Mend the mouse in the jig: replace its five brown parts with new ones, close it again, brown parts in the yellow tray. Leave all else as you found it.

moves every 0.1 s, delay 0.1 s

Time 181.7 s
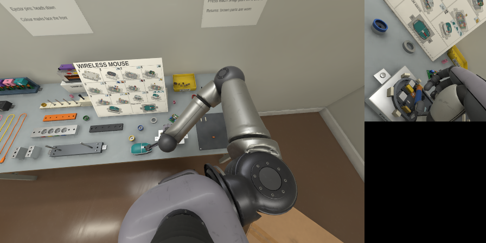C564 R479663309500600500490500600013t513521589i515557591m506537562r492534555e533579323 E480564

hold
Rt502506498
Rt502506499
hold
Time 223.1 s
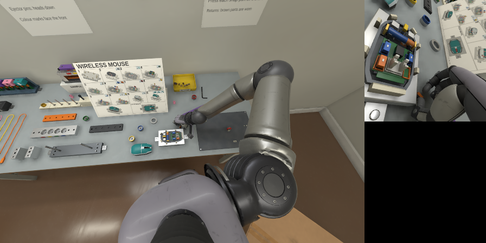C564 R495674326504600498411504546005t515527591i515551592m505537562r492534555e560570317 E480564

hold
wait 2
Rt500506500i500495500
hold
Ri501495500
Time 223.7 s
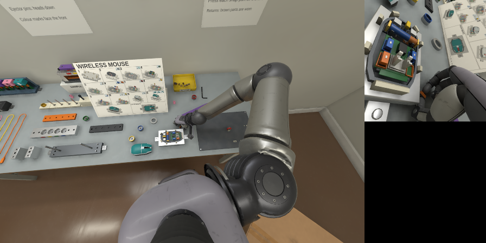C564 R495675326504600498411504546004t515527591i515551592m505537562r492534555e560572317 E480564

Rt500499499i500499499
Rt501502498i501497498m500500499r500500499
Rt501503497i501496497m500500497r500500497
Rt501504498i501496498
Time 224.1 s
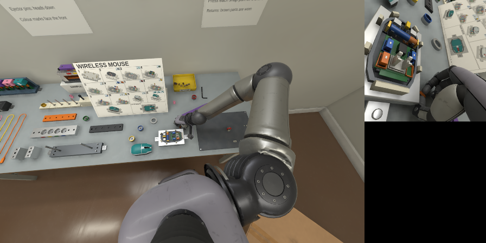C564 R495675325504600498411504546000t514529591i515548592m505537562r492534555e560572317 E480564

Rt500504498m500500497
Rm500500497r500500498
Rr500500498
Rm500500497r500500498
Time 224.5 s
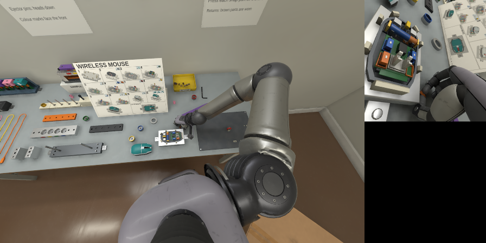C564 R495675326504600498411504546000t515530590i516548592m505537558r492534552e560572317 E480564

R499499499
R499498499m500500498r500501498
R499497500
R499493500
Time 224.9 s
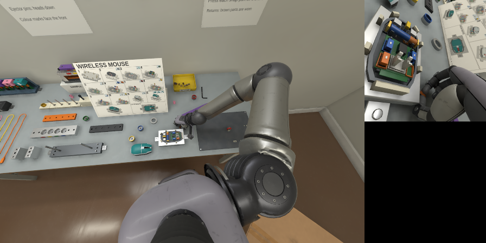C564 R495675325504600498411504546000t515530590i516548592m505537555r492534550e560571317 E480564

R499489500
R499486499
R500486499500500499500
R500488499
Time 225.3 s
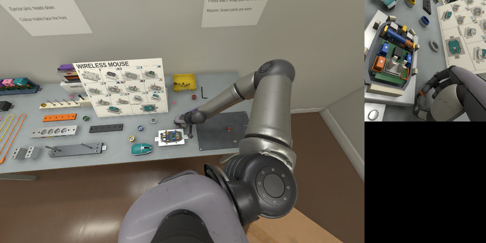C564 R495672326503600498411504546000t515530590i516548592m505537555r492535549e560569317 E480564

hold
hold
hold
R499493499
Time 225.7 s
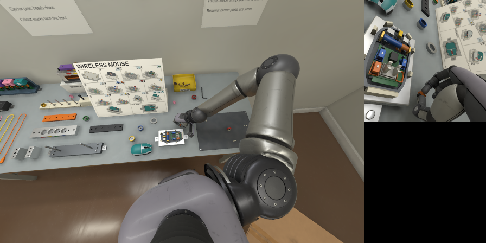C564 R495669326504600498411505546000t515530590i516548592m505537555r492535549e560565317 E480564

R502485499
R512477500500502500500
R525475500500503500500
R540482501500505500500
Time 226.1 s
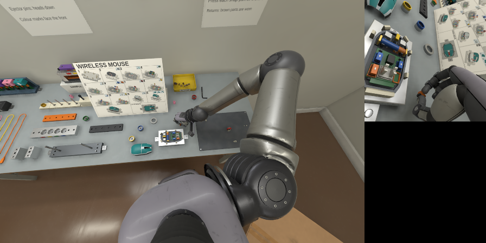C564 R497665326504600498411505546000t515530590i516548592m505537555r492535549e561561315 E480564

R553491501500506500500
R560500501500507500500
R562504500500508500500
R560508500500508500500
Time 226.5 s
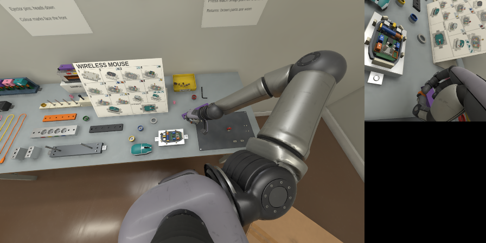C564 R513661327504600498415504552000t515530590i516548592m505537555r492535549e575557306 E480564

R555512500500507499500
R543520499500505499500
R531526500500503499500
R518527500
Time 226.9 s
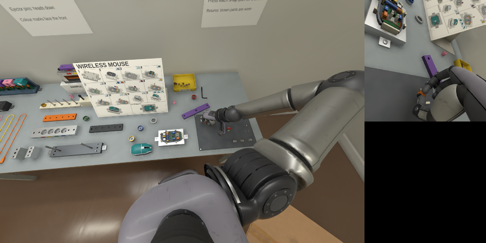C564 R533665327503600498419504559000t515530590i516548592m505537555r492535549e588560295 E480564

R508522500
R502514500500501499500t501503499i500495498m500501499r500501499
hold
hold
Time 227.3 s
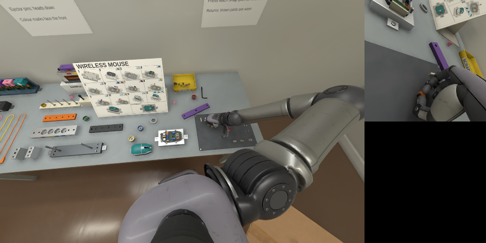C564 R537673327504600498420504560000t515530590i516548592m505537555r492535549e590567293 E480564

hold
hold
Rt500502499i500498499
Rt499500500i500500501
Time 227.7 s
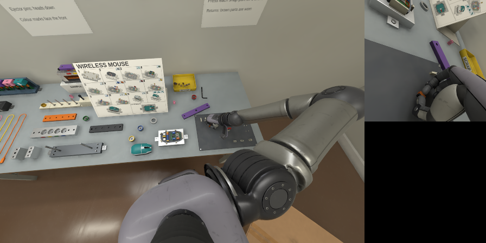C564 R537674327504600498421505561001t515530591i515548592m505538554r492536548e590568293 E480564

Rt500498500i500502500
Rt500497500i500503500
Rt500495500i499505499
Rt500497500i499505500m500499503r500499503
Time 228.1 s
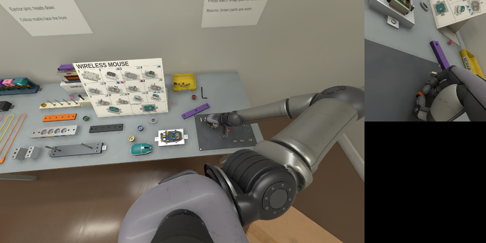C564 R537674327504600498421505561002t515528591i515549592m505538554r492536548e590568293 E480564

Rm500499506r500498505
Ri500501500m500499506r500498505
R499495499m500500505r500499504
R499488499m500500503r500500503
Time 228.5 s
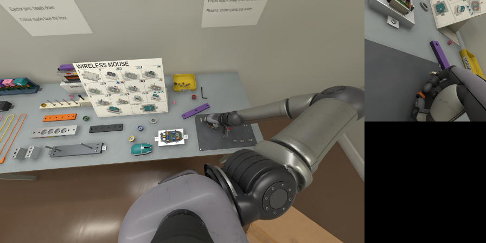C564 R537674327504600498421505561007t515525591i515554592m505537559r492534552e590568293 E480564

R498479500501502500500
R499474500502506499500e502480492
R499477499503511497500m500500501r500500501
R500485498505516496500
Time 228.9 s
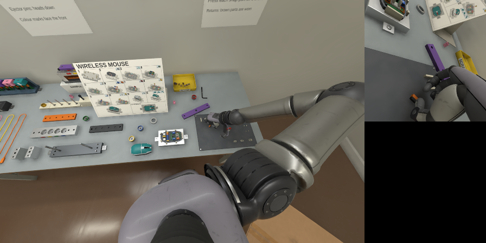C564 R537668327504600498422504563007t515525591i515553592m505537562r492534555e590562292 E480564

R499493498505520494500
R498497499506522494500
R498499499506522493500
R498500499506522493500
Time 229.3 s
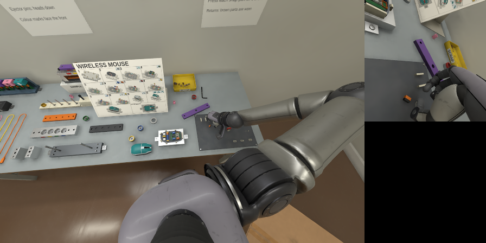C564 R537664327510599503438504578007t515525591i515553592m505536562r492534556e592562290 E480564

R499500499505522492500
R500500499504522492500e494518512
R501499499503522492500
R498499500503522492500
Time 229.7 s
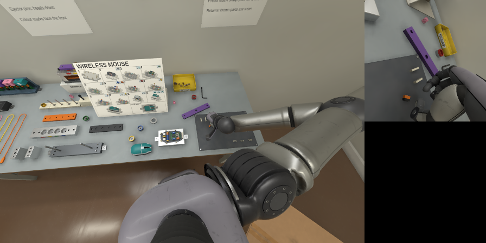C564 R537664327520598505462503592007t515525591i515553592m505536562r492534556e593571289 E480564

R496500500503522491500
R497500500502522491500
R498500500502522491500
R498500500501523491500
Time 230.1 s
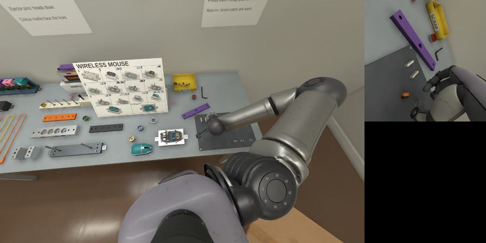C564 R538664326531595501488503599007t515525591i515553592m505536562r492534556e582569302 E480564

R498500500500523491500
R498500500499523491500e473509519
R499500500499522491500
R499500500498522491500
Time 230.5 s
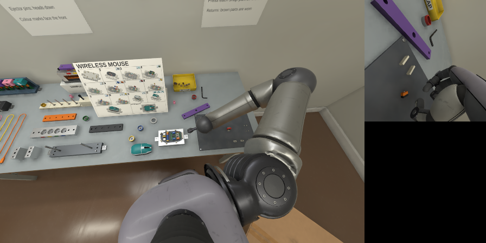C564 R538664326540591492516502599007t515525591i515553592m505536562r492534556e571571311 E480564

R499500500498522491500
R499500501497523491500
R499501501497522492500
R500503501496521492500
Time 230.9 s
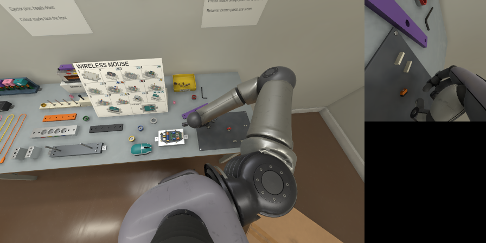C564 R538664326545587480539501592007t515525591i515553592m505536562r492534556e563574316 E480564

R500507500497517494500
R500512500498512496500
R499513500499507498500
hold
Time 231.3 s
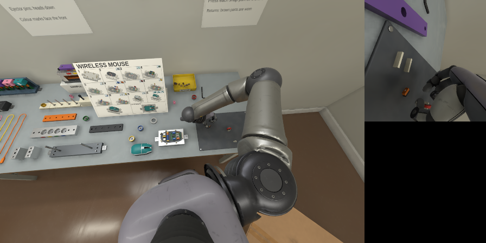C564 R538667326546582465561500579007t515525591i515553592m505536562r492534556e557577318 E480564

R499503499
hold
R500499499500500500500
hold
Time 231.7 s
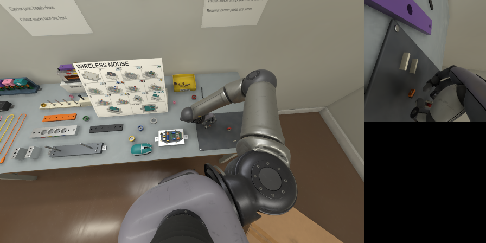C564 R538669326545581463563500578007t515525591i515553592m505536562r492534556e556579318 E480564

Rt500501500
R500500499500498499500
R500501499500495499500
R500502499500492499500
R500505499500492500500
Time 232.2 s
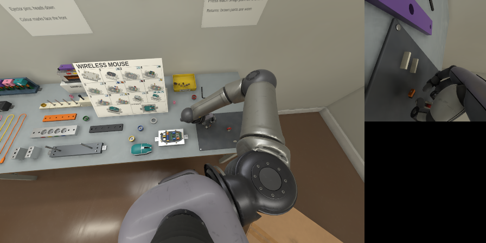C564 R538669326547581464561500580006t515526591i515553592m505536562r492534556e555579318 E480564

R500509499500494500500
R500511499
R500509499
R499506499
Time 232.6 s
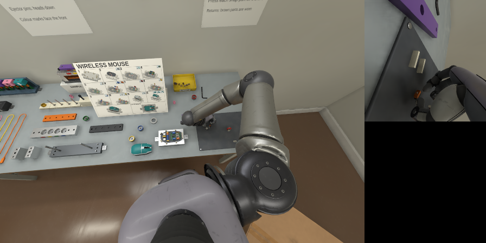C564 R538672326549581467555500583006t515526591i515553592m505536562r492534556e554580318 E480564

hold
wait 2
Rt500502500i500496500
Rt500504500i501495500
Ri501495500
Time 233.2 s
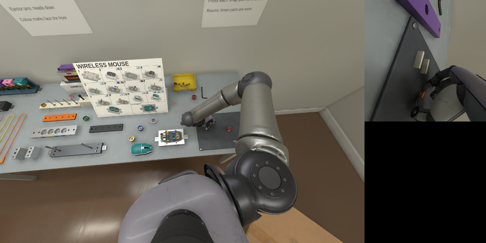C564 R538674326549581468555500583006t515526591i515553592m505536562r492534556e554581319 E480564

Rt500499500i500498500
Rt500500498i500497498m500500499r500500499
R500500499t501502497i501496497m500500497r500500497
Rt501504498
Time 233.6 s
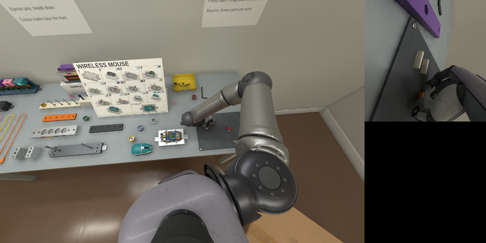C564 R538674326549581468555500583004t514527591i515550592m505536562r492534555e554581319 E480564

Rt500503499i500498499m500500497
Ri500498500m500500497r500500498
hold
Rr500501498
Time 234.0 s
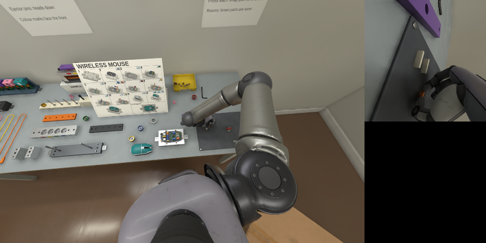C564 R538674326549581468555500583003t515527590i515549591m505537559r492534553e554581319 E480564

hold
R499498500
R499497500
R499496499
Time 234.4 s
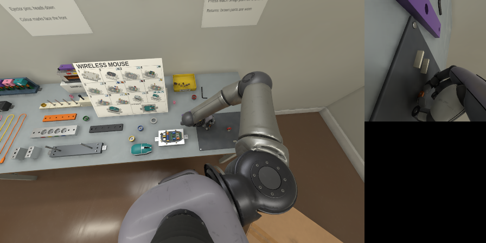C564 R538674326549581468555500583003t514528590i515549592m505537557r492535551e554581319 E480564

R500492499
R500488499e508495498
R500485499
R499486499
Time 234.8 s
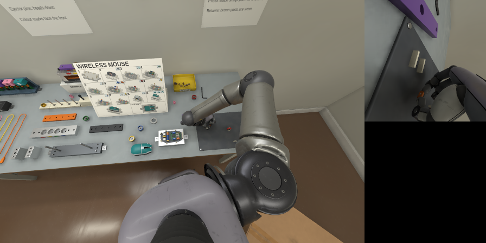C564 R539671326549581468555500583003t514528590i515549592m505537557r492535551e555580318 E480564

R499490500
R499494500
hold
hold
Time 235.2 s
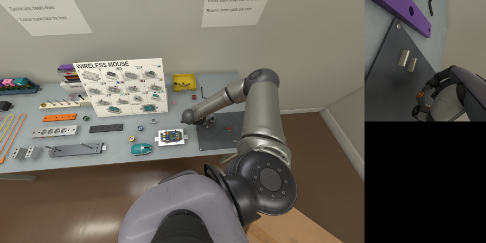C564 R538668326549581468555500583002t514528590i515549592m505537557r492535551e557578318 E480564

hold
R499492499
R499486499501500502500
R500483498504500506500
R501485498507500511500
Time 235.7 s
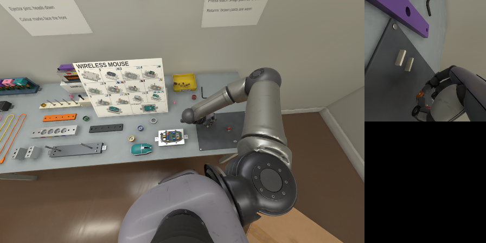C564 R538665326549581468555500583002t514528590i515549592m505537557r492535551e558576318 E480564

R502489497510500515500
R502494496512500518500t501502500
R502497496513500519500
R502498496513500520500
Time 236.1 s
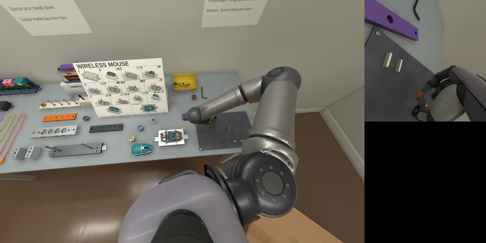C564 R539662326535591477555500583002t514528590i515549592m505537557r492535551e568572313 E480564

R502498496513500520500
R502499496513500520500
R502499496513500520500
R502499496513500520500
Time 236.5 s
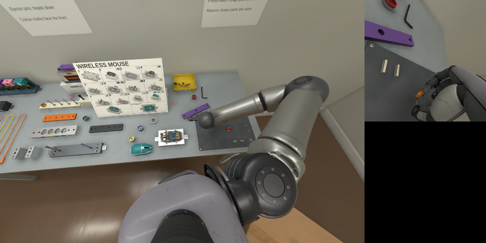C564 R539662325512599491555501584002t515528591i515549592m505537557r492535551e581572304 E480564

R502499497513500520500
R502500497513501520500
R502500496513501520500
R502501496513500520500
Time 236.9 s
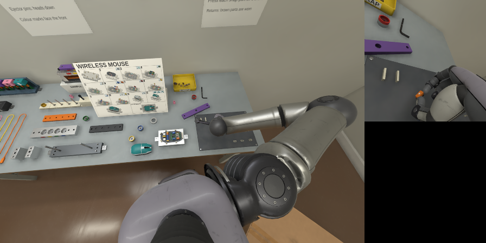C564 R539662325487599507555502584002t515528591i515549592m505537557r492535551e593576290 E480564

R502501496513500520500
R502504497513500519500
R502511498512500517500
R501519498510500514500
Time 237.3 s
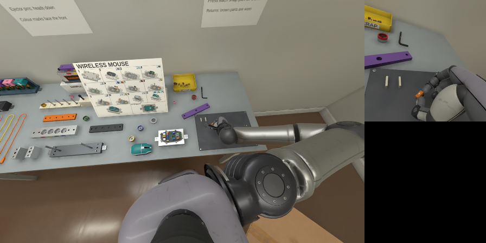C564 R539662324464591522555502583002t515528591i515549592m505537557r492535551e600579274 E480564

R500523499506500510500
R499522500
R499515500501500502500
hold
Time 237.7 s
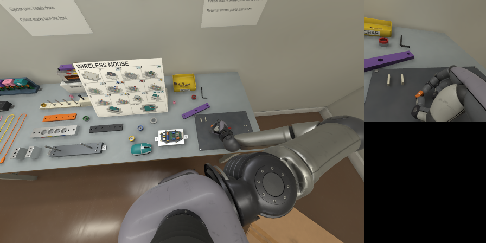C564 R539669324452582529555502584002t515528591i515549592m505537557r492535551e597579282 E480564

hold
hold
hold
hold
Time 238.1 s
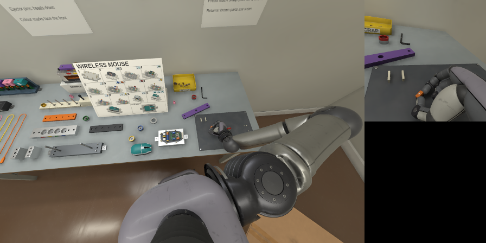C564 R539671324451582530555502584002t515528591i515549592m505537557r492535551e595578286 E480564

hold
R499499501
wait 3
R500503500e498501503
R500506500501500501500e495502508
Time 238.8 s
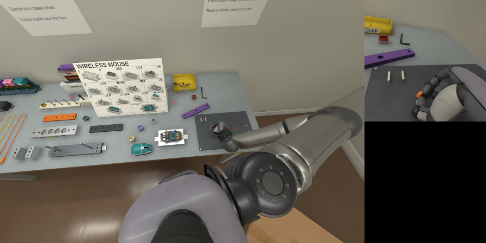C564 R539671324451582530555502584002t515528591i515549592m505537557r492535551e595578286 E480564

R499508500e494502511
R499506500
R499504500
R499502499
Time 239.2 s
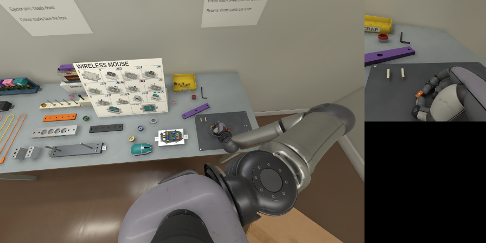C564 R539673324451581530555502584002t515528591i515549592m505537557r492535551e593579289 E480564

hold
hold
R500500499
hold
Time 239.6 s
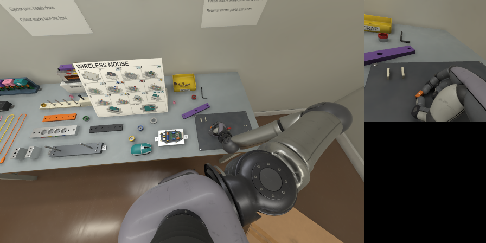C564 R539674324451581530555502584002t515528591i515549592m505537557r492535551e592579290 E480564

R500501500
Rt499502499i500498499
hold
R500500499t499504501i500496501m500500505r500499505
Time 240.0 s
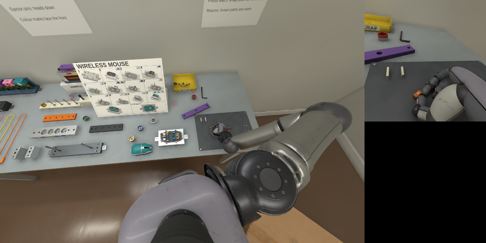C564 R539674324451581530555502584000t515530590i516547591m505536557r492535551e592579290 E480564

Rt500504501
Ri500496501m500500505
Rt500504500
Rt500501499i500498498
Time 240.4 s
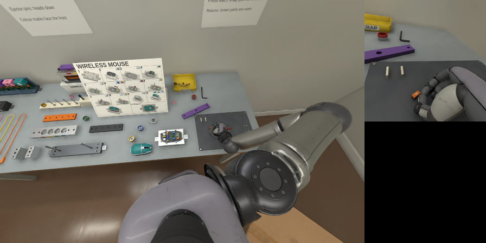C564 R540674324451581530555502584000t514533591i516544592m505536562r492534555e592579290 E480564

Rt501504498i501495497m500500498r500500498
Rt501504497m500500497
Rr500500497
Rm500500497
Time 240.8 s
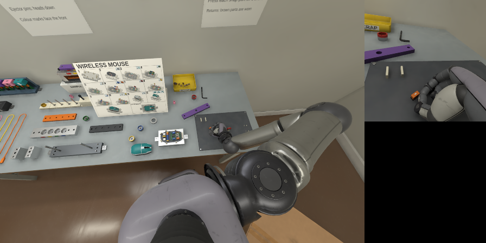C564 R540674324451581530555502584000t515534590i516543592m506536560r492534554e592579290 E480564

R499497500r500500498
R499491500t500500499i500501499m499500500r499500500
R500483500500499499500t500495500i499507500m500500502r500500502
R499476499500496499500t500492500i499510500m500501503r500500504
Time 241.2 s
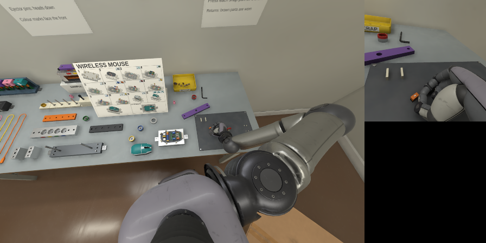C564 R540672324451582530555502584000t514534590i516543591m505536559r491534552e593579288 E480564

R499474500500491498500i499509500m500500502
R498480500501486497500m500500502
R498487501501481495500
R498494502502478494500
